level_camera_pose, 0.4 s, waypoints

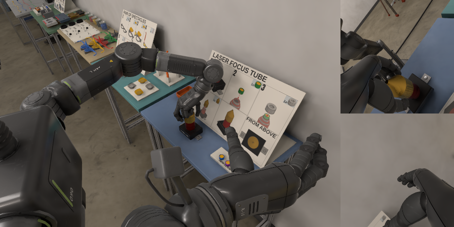R 111 285 241, 36 17 92, 93 -6 -35, 96, tips 15 -12 123, 21 106 124, 4 106 125, -13 107 122, -28 104 102. L -17 660 716, 0 100 -1, 98 0 20, 51, tips 14 -14 125, 24 -79 126, 6 -80 126, -10 -41 66, -22 -39 60. Base. Camera 756, -10 66 74, 99 14 0
R528571310536517592593494465096t500500500i500500500m500500500r500500500l500500500 L496665429500600499598500520051t500500500i500500500m500500500r500500500l500500500 B500500500

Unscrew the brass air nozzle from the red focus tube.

R528571311 L496665430501600500598500520045t501495500i500505500m500505500r500500499
